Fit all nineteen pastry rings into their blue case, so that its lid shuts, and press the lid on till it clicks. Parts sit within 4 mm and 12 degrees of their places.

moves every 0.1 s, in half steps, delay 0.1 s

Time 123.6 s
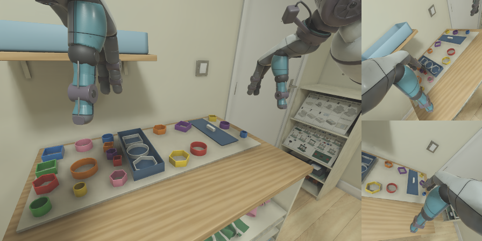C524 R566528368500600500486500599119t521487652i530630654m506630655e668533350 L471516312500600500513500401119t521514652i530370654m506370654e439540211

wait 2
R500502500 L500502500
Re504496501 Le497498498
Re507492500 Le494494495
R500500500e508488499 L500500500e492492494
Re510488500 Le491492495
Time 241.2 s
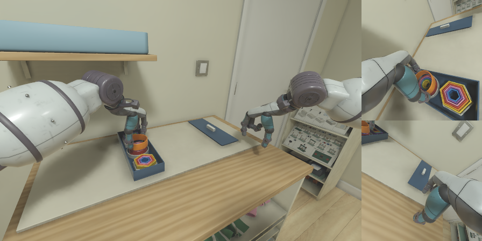C524 R580578394500600500452500588051t521509653i521607655m509554593e701546339 L461579388500600501472501404049t522489654i522395655m509444578e406552263

R513500499
hold
hold
hold
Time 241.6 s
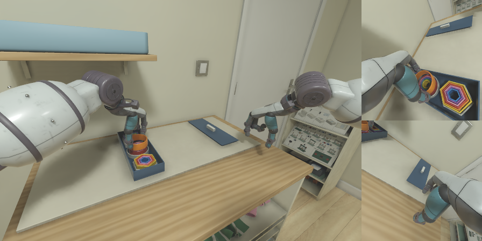C524 R582578394500600500452500588051t521509653i521607655m509554593e703546336 L461580388500600501472501404049t522489654i522395655m509444578e406552263

L499504502498500499500
L499510502
L499516502
L500518500
L500520500
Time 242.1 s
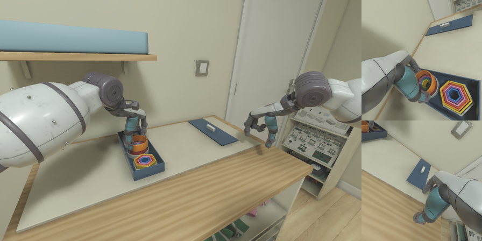C524 R582578394501600500452500588051t521509653i521607655m509554593e703546336 L461581388500600500472500404049t522489654i522395655m509444578e406553263

L500524500
L500522500
L500518500
hold
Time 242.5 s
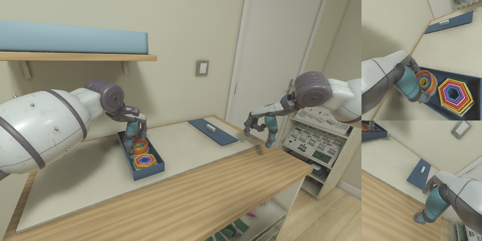C524 R582578394501600500452500588051t521509653i521607655m509554593e703546336 L461585388500600500472500404049t522489654i522395655m509444578e406555263

L501504498
hold
L500500500
Lt500492500i500508500
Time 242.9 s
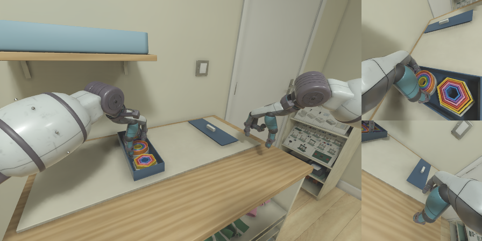C524 R582578394501600500452500588051t521509653i521607655m509554593e703546336 L461587388500600500472500404049t522489654i522395655m509444578e406556262

Lt500497500i500503500
L500502500t500501500i500499500
hold
Lt500501500i500499500
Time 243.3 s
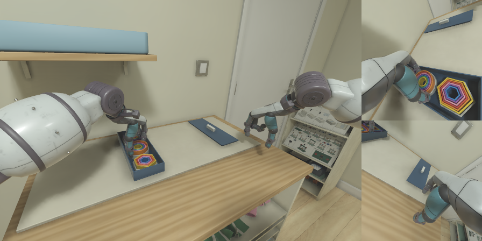C524 R582578394501600500452500588051t521509653i521607655m509554593e703546336 L461587388500600500472500404051t522490654i521393655m509444578e406556262

Lt500501500i500499500
L500498500t500503500i500497500
L500490500t500507500i500494500m500501504
L500478500t500506500i500495500m500502509
L502468501m500502509
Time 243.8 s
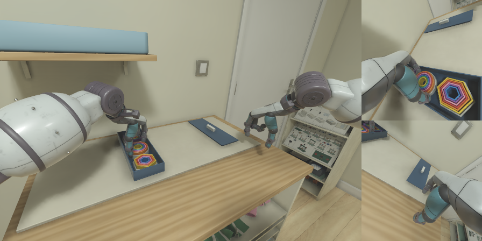C524 R582578394501600500452500588051t521509653i521607655m509554593e703546336 L461587388500600500472500404054t522492654i521391655m509444578e406556262

L505462504500502500500m500501509
L514470509500508500500m500500506
L527480519500514500500e513488528
L544492531500516500500m500499502e520488544
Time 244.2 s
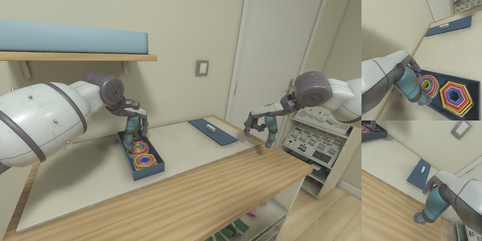C524 R582578394501600500452500588051t521509653i521607655m509554593e703546336 L462580389500600500470500405060t522497654i521387655m509446590e407553264

Re503498499 L561496542499518502500
L578502550499520502500m500500501
L589498560500522500500
L594502562501522498500
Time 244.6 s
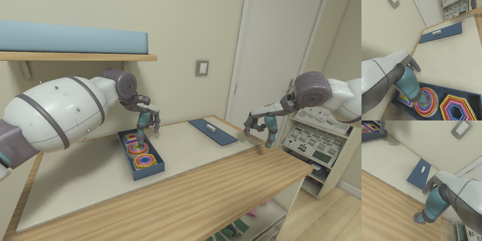C524 R582578394501600500452500588051t521509653i521607655m509554593e703545336 L472579395500600499459499409061t522497654i521387655m509445592e413551276

L594502562501520498500
L592502562502520501500e565498579
L592500562502520501500e569490579
L594500562502520501500e574492576
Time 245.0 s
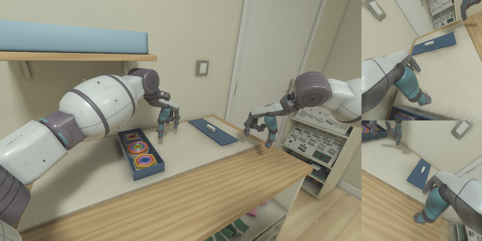C524 R582578394501600500452500588051t521509653i521607655m509554593e703545337 L494579410500600499444499417060t522497654i521387655m509446593e426553293

L594500562502520501500e579496574
L594500562502520501500e586496572
L592500562502520501500e591492570
L592500562503520499500e597492568
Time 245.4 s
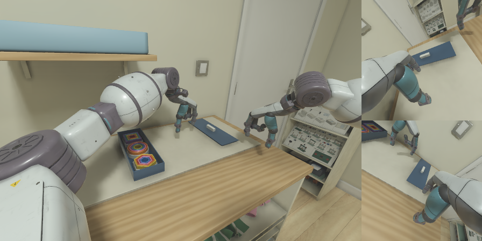C524 R582578394501600500452500588051t521509653i521607655m509554593e703545337 L511579421500600499434499425060t522497654i521387655m509446593e443551309

L592500562501520498500e605492562
L589502559502520501500
L584506555502520501500e610480553
L569512545502520501500e594472539
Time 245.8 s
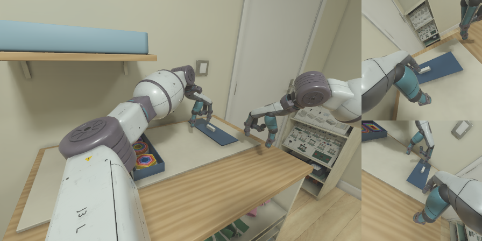C524 R582578394501600500452500588051t521509653i521607655m509554593e703545336 L532579435500600499422500437060t522497654i521387655m509446593e465549322

L551510536502520501500e583470529
L532512523502516501500e560482518
L520514514502510501500e540492513
L508514507502506501500e516494504
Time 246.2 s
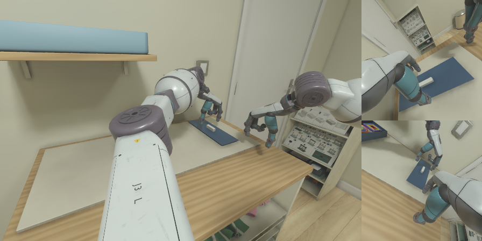C524 R582578394501600500452500588051t521509653i521607655m509554593e703545336 L543581443500600499415500448060t522497654i521387655m509446593e483544329

L505506504e504492500
L499502502
hold
hold
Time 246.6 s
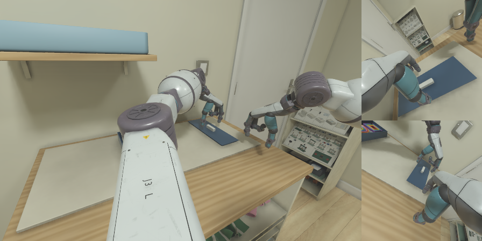C524 R582578394501600500452500588051t521509653i521607655m509554593e703545336 L545583444500600500413500451060t522497654i521387655m509446593e486543330

hold
Lt500501500i501497500m499500505
Lt500507500i505492500m498498524
Lt500512499i508490500m498473550
Lt500514499i510487499m500433555
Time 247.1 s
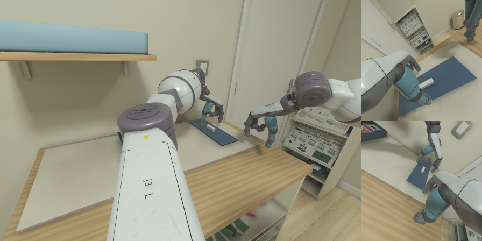C524 R582578394501600500452500588051t521509653i521607655m509554593e703545336 L545583444500600500413500451067t521501654i524382655m507446607e486543330

Lt500510498i508491499m502435537
Li505494499m502454512
Lm501478500
Lt500501500
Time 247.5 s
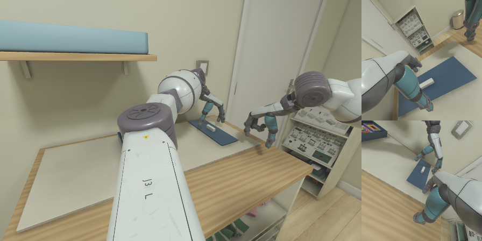C524 R582578394501600500452500588051t521509653i521607655m509554593e703545336 L545583444500600500413500451118t522513652i534370654m509379655e486543330

Lt500498501m500499500
L500502500t500490502i500504501m500508500
L500504500t500486501i500507501m500512500
Lt500486501i500510501m500511500e498490499
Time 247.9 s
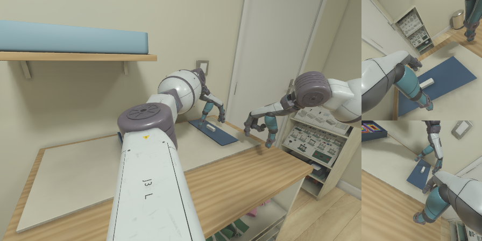C524 R582578394501600500452500588051t521509653i521607655m509554593e703545336 L545583444500600500413500451118t522511653i534371654m509375655e486543330

L498504499t500489500i500510500m500511500
L498502499t500490500i500510500m500511500
L500504500t500490500i500510500m500511500
L500504500t500489500i500510500m500511500
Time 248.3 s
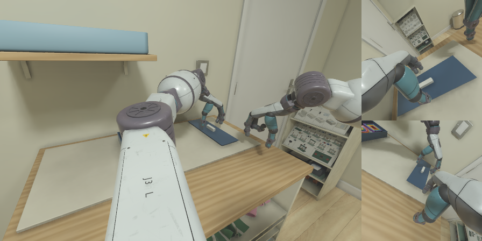C524 R582578394501600500452500588051t521509653i521607655m509554593e703545336 L545584444500600500413500451088t522495653i534384655m509389655e485542329

L500504500t500489500i500510500m500511500
L498504499t500491500i500510500m500511500
L500502500501502498500t500491500i500511500m500511500
L500504500t500492500i500511500m500512500
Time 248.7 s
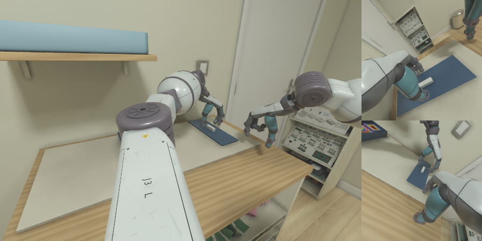C524 R582578394501600500452500588051t521509653i521607655m509554593e703545336 L545585444500600500413500451059t522481653i534398655m509404655e485542329

L500504500t500491500i500511500m500512500
L500506500t500491500i500511500m500505500
L500504500t500490500i500511500m500505500
L500508500t500499499i500502499m500502499e498496499
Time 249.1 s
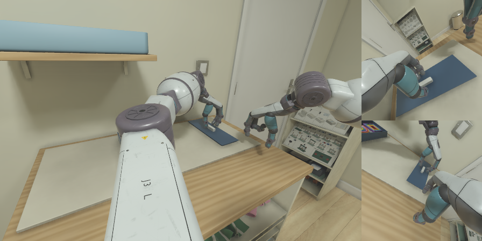C524 R582578394501600500452500588051t521509653i521607655m509554593e703545336 L545586444500600500413501452037t522471654i534412655m509416655e485543329

L500516500t500496499i500503499m500506499
L498518499t500499500i500503500m500501500
L500516500t500499500i500501500
L500510500t500496500i500502500m500501500
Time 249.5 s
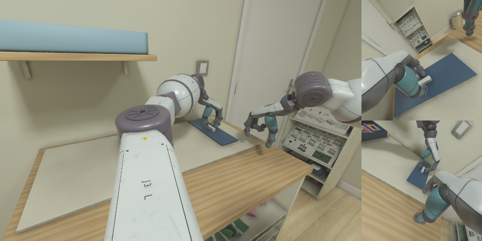C524 R582578394501600500452500588051t521509653i521607655m509554593e703545336 L545589444500600500413500452028t522467653i534417655m509420654e484544329

Lt500499500i500502500m500499500
Lt500498500i500502500m500501500
Lt500495499i500504499m500502499
Lt500501500i500501500m501500500
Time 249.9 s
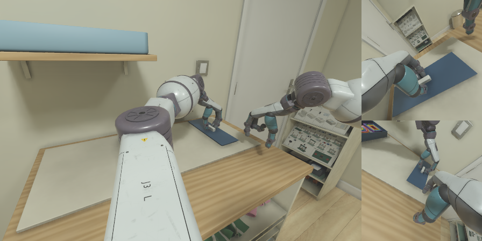C524 R582578394501600500452500588051t521509653i521607655m509554593e703545336 L545590444500600500412500452026t522465653i534419655m509419654e484544329

Lt500498500i500503500m500503500
L500502500t499498501i500503501m500504501
Li500504500
Lt500496500i500505500m500505500
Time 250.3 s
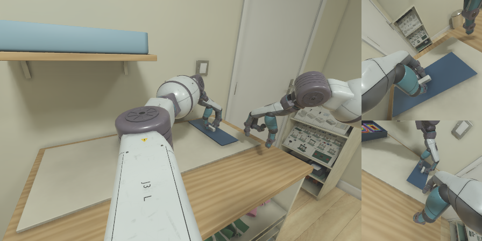C524 R582578394501600500452500588051t521509653i521607655m509554593e703545336 L545590444500600500412501452020t521463653i534422655m509423655e484545329

Lt500495500i500503500m500500499
Lt500495500i499500500
Lt500498500i500499500m500498500
Lt501494498i499505499m500505499
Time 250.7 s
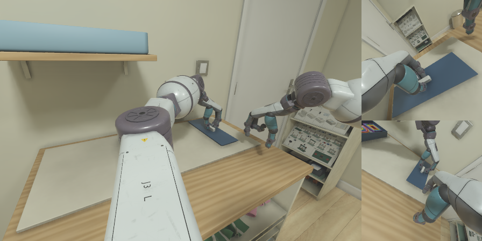C524 R582578394501600500452500588051t521509653i521607655m509554593e703545336 L545590444500600500412500452014t521459654i534424655m509424654e484545329

Lt501488496i499509498m500509498
Lt502483494i498512496m499511496
L500494500
L500484500t501482494
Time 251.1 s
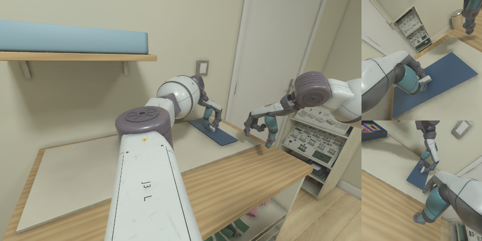C524 R582578394501600500452500588051t521509653i521607655m509554593e703545336 L545590444500600500412500452011t522457653i533426655m509426654e484545329

L500470500i499510497m500509497
L500460500
L497454497
L491458495
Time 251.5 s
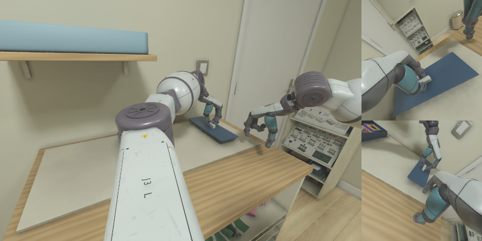C524 R582578394501600500452500588051t521509653i521607655m509554593e703545336 L545584444500600500412500452011t521457653i534427655m509426655e484542329

L479470488
L466484477e452488486
L447492465e424494474
L429494455498500499500e408500462
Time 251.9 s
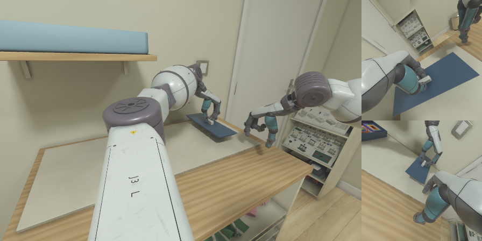C524 R582578394500600500452500588051t521509653i521607655m509554593e703545336 L540579441500600500412500452011t521457653i534427655m509426655e479539328

L418496446e401504457
L414498443e402504453
L413498440e404506448
L411498440e409508445
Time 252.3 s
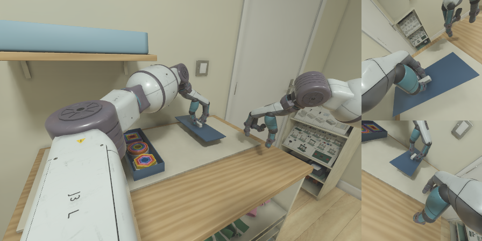C524 R582578394500600500452500588051t521509653i521607655m509554593e703545336 L525578431500600500413500452011t521457653i534427655m509426655e459539319

L411498440e414506443
L411500441e423508444
L411498441e426508441
L411498441e429506438
